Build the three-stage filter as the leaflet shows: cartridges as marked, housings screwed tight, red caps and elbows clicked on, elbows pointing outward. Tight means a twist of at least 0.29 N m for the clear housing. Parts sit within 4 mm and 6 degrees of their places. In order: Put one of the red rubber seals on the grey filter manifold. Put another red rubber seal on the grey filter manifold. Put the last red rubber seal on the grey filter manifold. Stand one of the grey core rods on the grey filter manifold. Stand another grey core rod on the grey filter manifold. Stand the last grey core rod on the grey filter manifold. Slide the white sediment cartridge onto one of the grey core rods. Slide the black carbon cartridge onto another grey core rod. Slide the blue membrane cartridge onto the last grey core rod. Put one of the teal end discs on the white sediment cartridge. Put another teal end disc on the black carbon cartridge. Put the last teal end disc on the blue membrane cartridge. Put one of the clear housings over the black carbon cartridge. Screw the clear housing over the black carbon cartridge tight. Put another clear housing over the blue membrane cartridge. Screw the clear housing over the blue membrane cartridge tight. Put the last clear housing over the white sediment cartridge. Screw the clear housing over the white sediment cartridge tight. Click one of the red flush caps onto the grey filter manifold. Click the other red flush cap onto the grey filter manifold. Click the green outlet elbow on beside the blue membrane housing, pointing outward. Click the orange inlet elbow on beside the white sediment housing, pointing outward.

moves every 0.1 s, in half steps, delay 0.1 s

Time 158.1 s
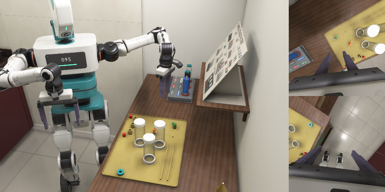C532 R407685483500600500402500481128e339640508 L523694561500600501445501416051e519636635

L450502404499532502500
L450502404500532500500
L449502406498532499500e502552382
L446502407498532499500e492534390
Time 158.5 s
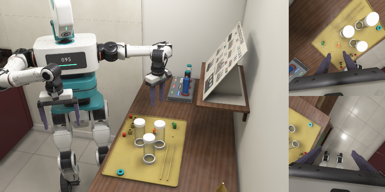C532 R407685483500600500402500481128e339640508 L512694540500600500426500432051e525651610

L446502407498534499500e485514396
L447504405500534500500e479494402
L447502405500532500500e476474409
L446502407498532499500e471470416
